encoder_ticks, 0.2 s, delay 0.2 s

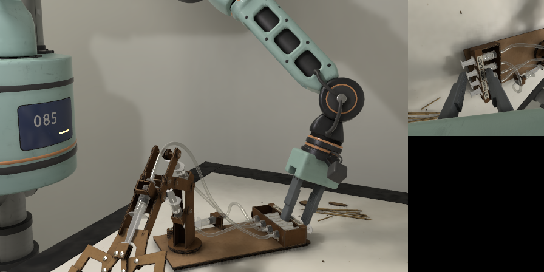R joints -18 84 -18 52 7 62 51, 667 60 24, -23 -26 -94, -62 -70 35, 33. Torso joints 242. Camera 856 -684 356, -43 87 -23, 89 45 1
1846,3008,1844,2636,2127,2749,2625,33,242

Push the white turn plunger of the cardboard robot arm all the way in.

1845,3015,1841,2625,2125,2762,2627,29,242
